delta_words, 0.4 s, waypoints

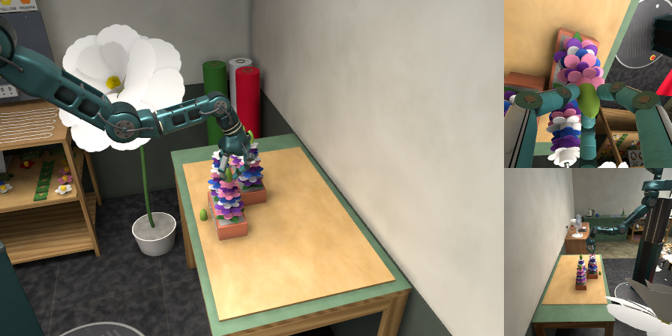R -83 738 1089, -20 98 -1, -98 -20 -5, 25, tips 0 -21 153, 18 10 153, -18 11 152. Base. Camera 1731, -1 55 84, 100 1 0

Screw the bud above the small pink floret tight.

R left 1 cw 42 close 18t500513494i487492492m514492492 B500500500
